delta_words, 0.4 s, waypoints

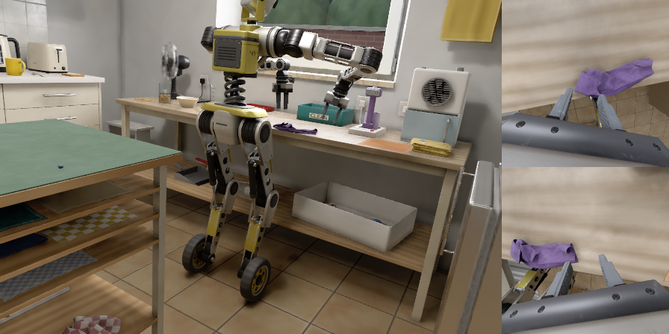R 406 255 1837, -21 97 13, 92 24 -30, 49. L 181 230 1960, 9 99 -5, 57 -9 -82, 46. Base. Camera 1121, 2 28 96, 100 -8 0

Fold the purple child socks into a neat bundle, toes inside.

R right 5 down 3 near 1 tipaway 1 tipleft 1 L right 17 down 22 near 24 ccw 10 tipleft 2
